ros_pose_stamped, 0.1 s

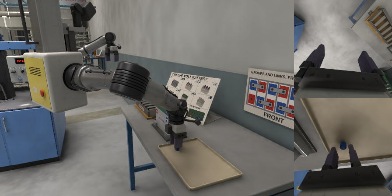R 262 -577 41, 0 0 -100, -49 -87 0, 31. L 548 232 368, 0 0 -100, 0 -100 0, 94. Base. Camera -394 -1016 477, 70 66 -27, 68 -74 -3
right_pose: {position: {x: 0.2620, y: -0.5767, z: 0.0410}, orientation: {x: 0.968, y: -0.251, z: 0.002, w: 0.000}}
right_gripper: {position: 0.0312}
left_pose: {position: {x: 0.5483, y: 0.2322, z: 0.3676}, orientation: {x: -1.000, y: 0.000, z: 0.000, w: 0.000}}
left_gripper: {position: 0.0940}
base: {forward: 0.0000, left: 0.0000, turn_left: 0.000}

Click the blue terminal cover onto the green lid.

right_pose: {position: {x: 0.2623, y: -0.5777, z: 0.0310}, orientation: {x: 0.968, y: -0.252, z: 0.002, w: 0.000}}
left_pose: {position: {x: 0.5483, y: 0.2323, z: 0.3676}, orientation: {x: -1.000, y: 0.000, z: 0.000, w: 0.000}}
base: {forward: 0.0001, left: 0.0001, turn_left: 0.000}
